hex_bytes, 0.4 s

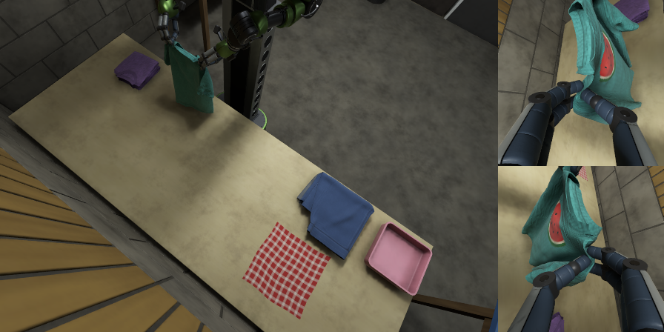R -246 756 803, 8 59 -81, -47 -69 -55, 0, tips 0 5 142, 12 16 146, -12 14 143. L -115 756 699, -79 60 -14, 41 69 59, 0, tips 0 8 146, 12 -5 147, -12 -4 148. Base. Camera 1113, 8 93 35, 100 -8 0

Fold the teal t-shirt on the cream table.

7F58057FF8B097D679FF68008008008007F47FF8008008007F67FD7F87409C09A4FFF800800800800800800800800800800800800
